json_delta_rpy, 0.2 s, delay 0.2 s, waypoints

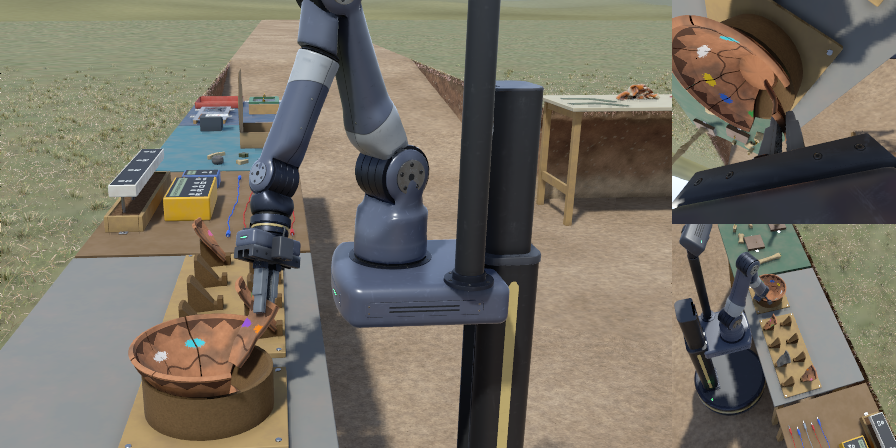R 307 240 142, 9 52 -85, -70 -57 -42, 9. Base. Camera 278 1383 623, -8 -96 -29, -100 8 0

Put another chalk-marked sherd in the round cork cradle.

{"arm": {"position": {"x": -2.3, "y": 1.5, "z": -17.7}, "rotation": {"roll": -0.2, "pitch": 0.0, "yaw": -2.8}, "grip": 0.00}, "base": {"forward": 0.3, "left": -0.7, "turn_left": 0.0}}
